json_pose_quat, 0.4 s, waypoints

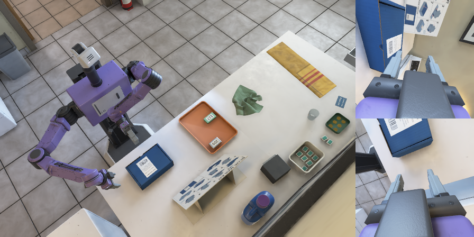R 533 -247 181, 1 34 -94, 98 -17 -6, 60. L 420 -23 192, 97 -1 -26, 26 0 97, 60. Base. Camera 1170 -175 1637, -42 26 -87, 63 77 -8
{"right": {"position": [0.533, -0.247, 0.181], "rotation": [0.131, -0.758, -0.629, -0.112], "gripper": 0.060}, "left": {"position": [0.420, -0.023, 0.192], "rotation": [0.432, 0.562, 0.559, 0.429], "gripper": 0.060}, "base": [0.000, 0.000, 0.000]}

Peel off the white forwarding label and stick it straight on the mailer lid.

{"done": true}
